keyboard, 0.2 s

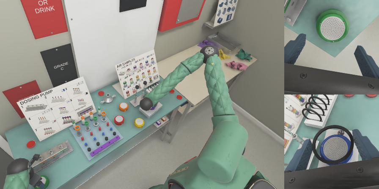R 208 1010 857, 34 57 74, 91 0 -42, 75. L -441 1063 258, 0 100 0, 91 0 -42, 92. Base. Camera 1152, 9 75 66, 99 -12 0

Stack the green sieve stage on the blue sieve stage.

R> d1 f9 i1 l1 x3 L> d2 f9 w4
